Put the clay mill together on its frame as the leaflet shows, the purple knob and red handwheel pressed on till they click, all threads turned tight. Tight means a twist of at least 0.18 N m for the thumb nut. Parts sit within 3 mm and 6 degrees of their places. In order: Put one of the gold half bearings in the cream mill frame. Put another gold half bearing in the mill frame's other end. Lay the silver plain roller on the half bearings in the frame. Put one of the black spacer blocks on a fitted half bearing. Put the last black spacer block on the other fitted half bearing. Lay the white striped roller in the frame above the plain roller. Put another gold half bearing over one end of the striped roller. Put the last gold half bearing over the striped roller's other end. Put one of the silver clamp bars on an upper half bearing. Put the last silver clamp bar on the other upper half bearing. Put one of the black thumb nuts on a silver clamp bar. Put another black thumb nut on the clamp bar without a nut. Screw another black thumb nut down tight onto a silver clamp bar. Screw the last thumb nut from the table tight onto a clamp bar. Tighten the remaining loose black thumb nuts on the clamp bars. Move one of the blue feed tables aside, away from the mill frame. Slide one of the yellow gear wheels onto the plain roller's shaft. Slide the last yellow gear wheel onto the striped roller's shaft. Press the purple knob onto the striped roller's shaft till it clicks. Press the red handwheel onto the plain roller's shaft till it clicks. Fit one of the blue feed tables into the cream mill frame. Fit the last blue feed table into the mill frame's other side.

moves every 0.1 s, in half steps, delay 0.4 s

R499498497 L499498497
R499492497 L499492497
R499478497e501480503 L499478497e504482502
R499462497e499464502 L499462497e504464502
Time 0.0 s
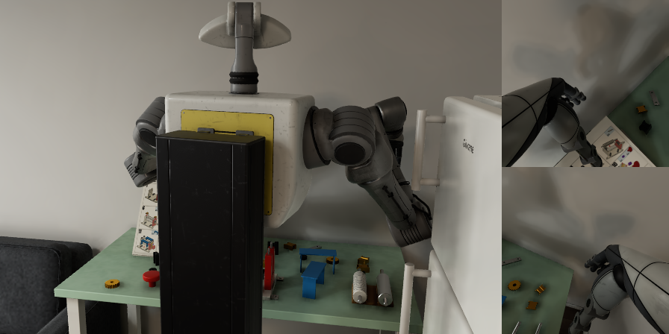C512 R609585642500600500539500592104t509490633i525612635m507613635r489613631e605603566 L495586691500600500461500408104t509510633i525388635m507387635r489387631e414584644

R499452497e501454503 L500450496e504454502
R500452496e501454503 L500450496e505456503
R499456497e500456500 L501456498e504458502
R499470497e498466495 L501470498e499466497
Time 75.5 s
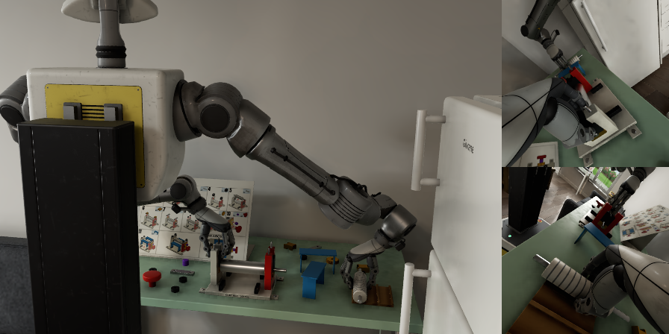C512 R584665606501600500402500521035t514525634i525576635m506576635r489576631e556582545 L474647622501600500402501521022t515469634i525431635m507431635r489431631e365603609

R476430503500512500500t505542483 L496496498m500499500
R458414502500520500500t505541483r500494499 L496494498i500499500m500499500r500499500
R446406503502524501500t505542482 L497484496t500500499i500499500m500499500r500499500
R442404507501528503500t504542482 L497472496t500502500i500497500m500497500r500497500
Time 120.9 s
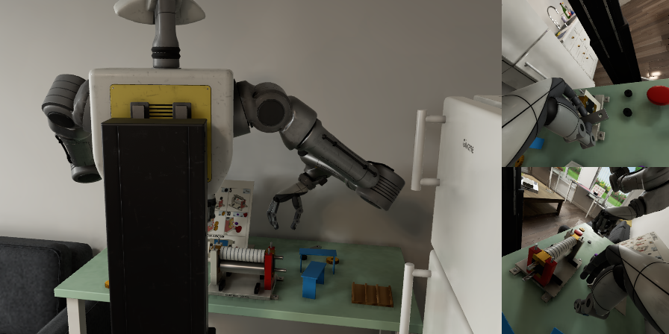C512 R529631645495599488400495500039t514523634i524579636m506578635r489580632e586580573 L460632642500600500455499589005t517464622i518434624m507451568r489454561e374578630

L517496473499466497500t501488495
L517498473499466497500t501488495
L514498474500464500500t501489495
L514498474500464500500t501489495
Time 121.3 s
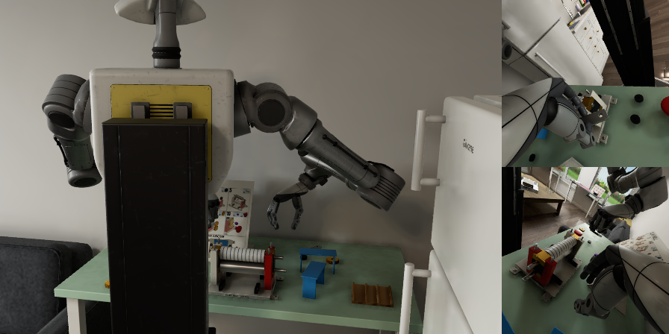C512 R529631645495599488400495500039t514523634i524579636m506578635r489580632e586580573 L463631638500600501437499578005t517464622i518434624m507451568r489454561e370582626

L514496474501466498500t501489496
L515496472501466498500t501489496
L515496472500466500500t501489496
L517498473501466498500t501488495
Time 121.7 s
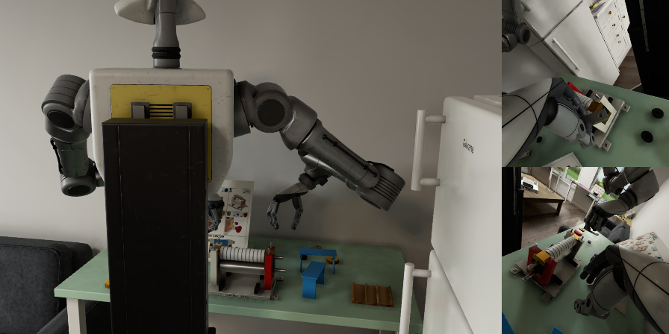C512 R529631645495599488400495500039t514523634i524579636m506578635r489580632e586580573 L467631633500600500421500561005t517464622i518434624m507451568r489454561e368587622

L515498476501470498500t501488495
L511500479500476500500t501488495
L507504483500482500500t501489495
L503512490503490499500t501489495
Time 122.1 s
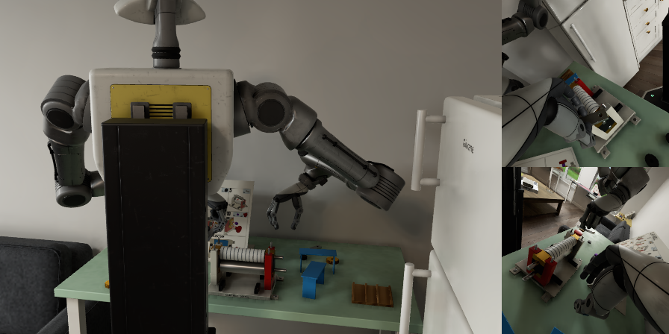C512 R529631645495599488400495500039t514523634i524579636m506578635r489580632e586580573 L470631628499600500408500539005t517464622i518434624m507451568r489454561e367593615

L501516494503496499500t501489496
L499508497500498500500t501488496
Lt501488496
Lt501488495
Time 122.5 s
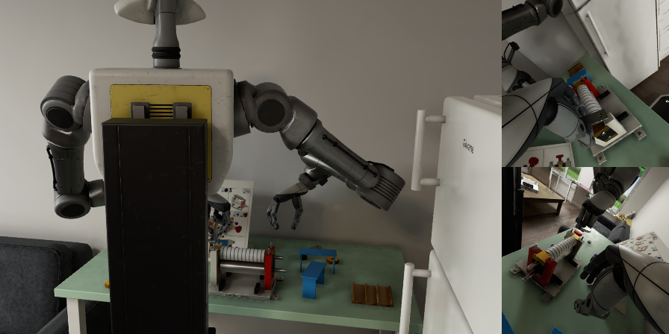C512 R529631645495599488400495500039t514523634i524579636m506578635r489580632e585580573 L473631624500600499402500521005t517464622i518434624m507451568r489454561e368599608

Lt501488495
Ri501501500 Lt501489495
Rt499493502i499509502m499492496r499495498 Lt501489495
Rt497482502i496521501m499476479r499477486 Lt501489495
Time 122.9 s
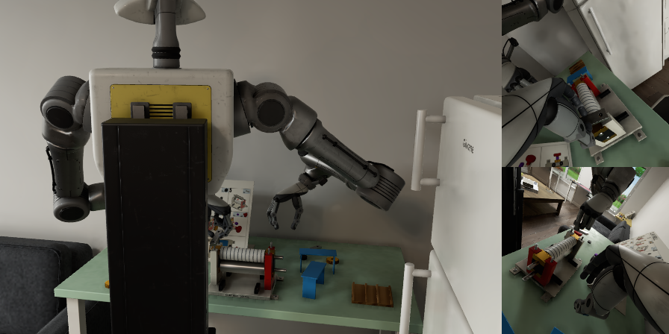C512 R529631645495599488400495500039t514523634i524579636m506578635r489580632e585580573 L474634624500600500402500518005t517464623i518434624m507451568r489454561e368600606

Rt496473500i493526499m500470458r500464463 Lt501489496
Rt496476497i494522496m501481459r501472453 Lt501488496
Ri496512497m501494471r501491462 Lt501488496
Rr500502481 Lt501488495
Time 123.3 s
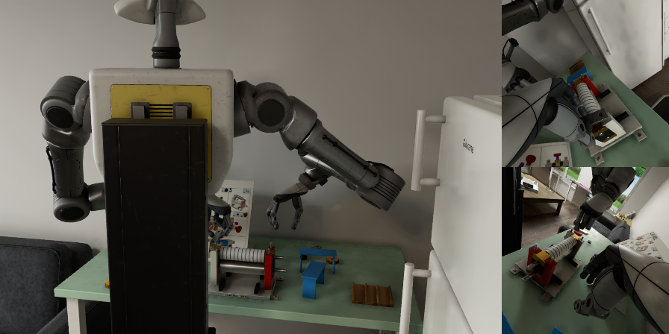C512 R529631645495599488400495500042t514521634i525582637m506576634r489578631e585580573 L474634624500600500402500519005t517464622i518434624m507451568r489454561e368600606

Rm500500494r500501491 Lt501488495
Rt500499500r500499495 Lt501488495
Lt501489495
Lt501489495
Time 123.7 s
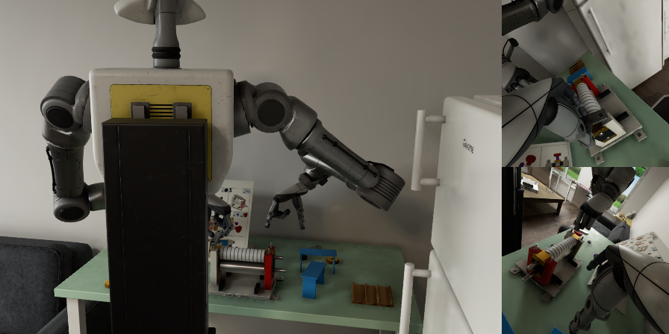C512 R529631645495599488400495500070t509492633i517611634m506547586r489542581e585580573 L474634624500600500402500519005t517464622i518434624m507451568r489454561e368600606

Lt501488495
Lt501488496
Lt501488496
Lt501488495
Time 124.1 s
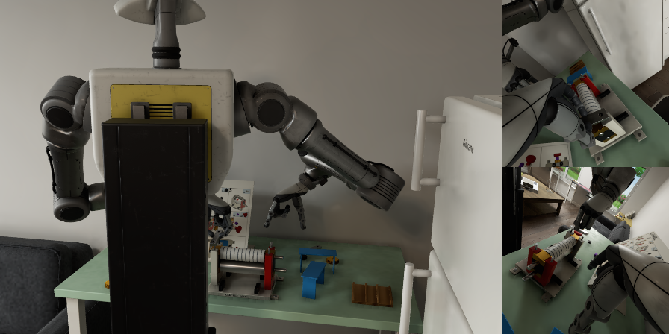C512 R529631645495599488400495500073t509490633i517612634m506547580r489543571e585580573 L474634624500600500402500519005t517464622i518434624m507451568r489454561e368600606

Lt501488495
Lt501488495
Lt501488495
Lt501488495
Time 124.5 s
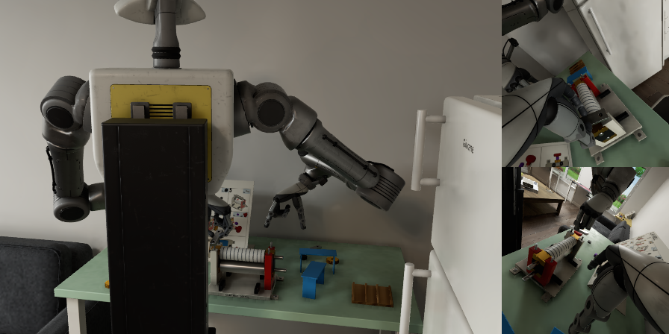C512 R529631645495599488400495500073t509490633i517612634m506547580r489543571e585580573 L474634624500600500402500519005t517464622i518434624m507451568r489454561e368600606

Lt501488495
Lt501488495
Lt501488495
Lt501488495
Lt501488495
Lt501488495
Lt501488495
Lt501488495
Lt501488495
Lt501488495
Lt501488495
Lt501488495
Lt501488495
Lt501488495
Lt501488495
Lt501488495
Lt501488495
Lt501488495
Lt501488495
Lt501488495
Lt501488495
Lt501488495
Lt501488495
Lt501488495
Lt501488495
Lt501488495
Lt501488495
Lt501488495
Lt501488495
Lt501488495
Lt501488495
Lt501488495
Lt501488495
Lt501488495
Lt501488495
Lt501488495
Rt501505501i500493501 L497498496499498502500t501488495
Rt501509501i499490501 L499500497494494511500t501488495
Rt502511501i500489501 L502500501491490518500t501488495
Rt502510500i500490500 L504500502490488522500t501488495i502510496
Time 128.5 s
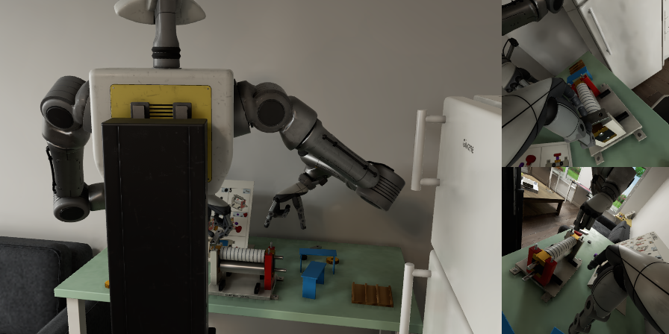C512 R529631645495599488400495500073t509490633i517612634m506547580r489543571e585580573 L474634624500600500402500519005t517464622i518434624m507451568r489454561e368600606

Rt502510499i500490497 L503500499491490520500t500488495
Rt502510495i500489493 L499504497494494511500t500489495
Rt502510492i500490491 L496506498498496504500t500489496
Rt502509490i500491492 L496508498496496500500t500489496
